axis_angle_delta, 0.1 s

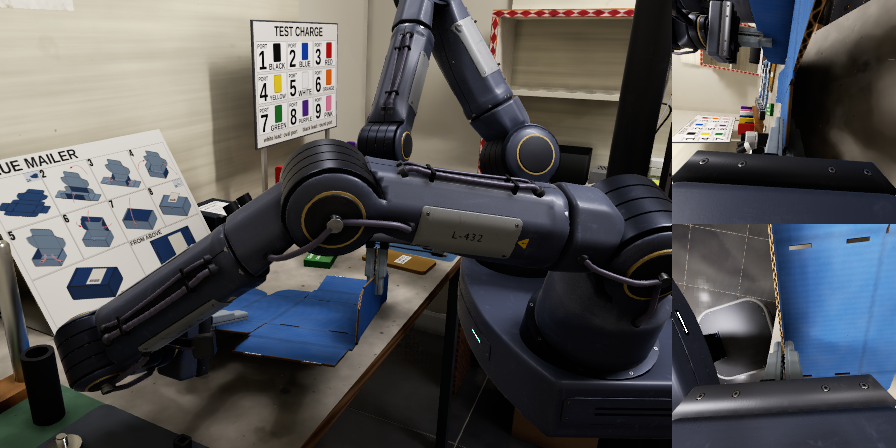R 324 -22 91, 5 29 -96, 98 -20 0, 3. L 525 71 80, -54 -80 -27, 5 29 -96, 3. Base. Camera 381 771 469, 1 -95 -33, -100 -1 1

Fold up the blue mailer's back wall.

right position: 0.0 0.1 -0.1; rotation: -0.14 0.99 0.02 0.1; gripper: 2.4
left position: 0.0 0.0 0.0; rotation: 0.23 -0.90 0.38 0.1; gripper: 0.1
base: 0.0 0.0 0.0
